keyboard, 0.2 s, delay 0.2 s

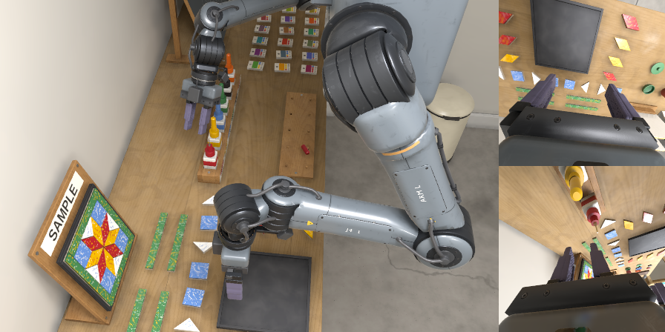R -141 946 996, -20 88 -43, 91 0 -42, 33. L -19 910 536, 0 100 0, -11 0 -99, 94. Base. Camera 1119, 0 74 67, 100 0 0

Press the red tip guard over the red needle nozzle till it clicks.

B -31 -15 0.0
